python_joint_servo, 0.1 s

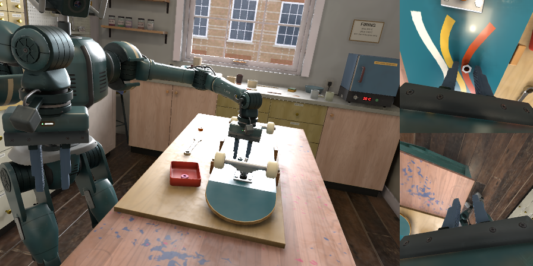R joints 125 46 -125 80 -65 87 -122, 519 -326 238, 0 0 -100, -53 -85 0, 26. L joints 81 55 -85 80 -95 88 134, 520 363 78, -2 0 -100, -94 -33 1, 31. Torso joints 420. Base. Camera 946 -551 492, -53 78 -32, 81 58 10
right.servo_j([2.184, 0.803, -2.186, 1.397, -1.138, 1.513, -2.130])
right.gripper.move(0.026)
left.servo_j([1.407, 0.954, -1.478, 1.391, -1.652, 1.529, 2.343])
left.gripper.move(0.031)
torso.move(0.420)
base.move(0.000, 0.000, 0.000)

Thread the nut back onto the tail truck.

left.servo_j([1.404, 0.960, -1.475, 1.396, -1.650, 1.522, 2.341])
left.gripper.move(0.000)
